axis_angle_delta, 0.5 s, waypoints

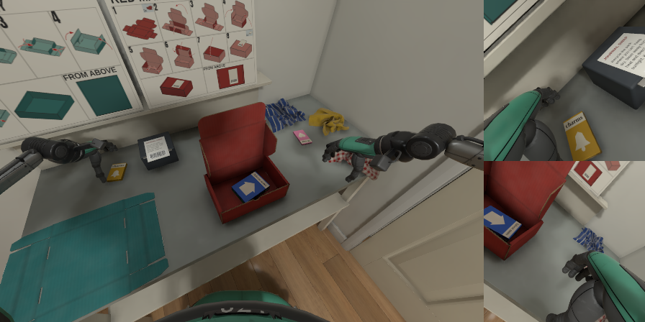R 459 -285 934, 4 3 -100, 86 50 5, 70, tips 16 4 124, 21 89 125, 4 89 125, -12 90 122, -28 92 108. L 541 477 851, 4 -4 -100, -98 -20 -3, 96, tips 15 25 116, 21 -119 116, 4 -120 117, -13 -120 114, -28 -115 94. Base. Head 0 45. Camera 108 0 1362, 66 0 -75, 0 -100 0

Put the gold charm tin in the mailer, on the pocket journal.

right position: 0.0 0.0 0.0; gripper: 7.0; thumb: 0.0 0.0 0.0; index: 0.0 0.0 0.0; middle: 0.0 0.0 -0.1; ring: 0.0 0.0 0.0; little: 0.0 0.0 0.0
left position: 0.4 -0.5 -3.8; rotation: 0.01 0.01 -1.00 1.5; thumb: 0.0 -1.1 0.7; index: 0.0 1.2 0.8; middle: 0.0 1.3 0.7; ring: 0.0 1.3 0.7; little: 0.0 1.1 0.9
base: 0.0 0.0 0.0
